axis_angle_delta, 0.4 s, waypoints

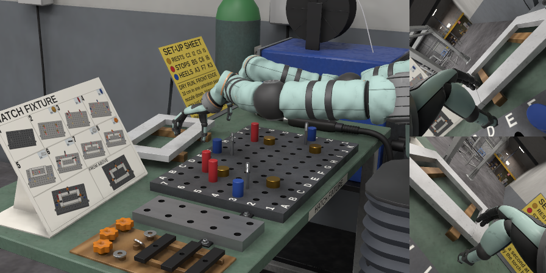R 734 -159 64, 16 3 -99, 97 15 16, 68, tips 13 -1 104, 18 80 105, 4 80 105. L 698 63 63, 16 2 -99, -98 -14 -16, 68, tips 12 1 105, 18 -79 106, 3 -79 105. Base. Camera -194 1510 623, 48 -82 -32, -86 -50 0

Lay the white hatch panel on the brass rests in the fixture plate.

right position: 1.1 0.2 -0.8; rotation: -0.26 0.96 -0.04 0.7; gripper: 6.7; thumb: 0.0 0.0 0.0; index: 0.0 0.0 0.0; middle: 0.0 0.0 0.0
left position: 1.1 0.3 -0.8; rotation: -0.30 0.76 0.58 0.9; gripper: 6.8; thumb: 0.0 0.0 0.0; index: 0.0 0.0 0.0; middle: 0.0 0.0 0.0
base: 5.0 0.9 -0.3
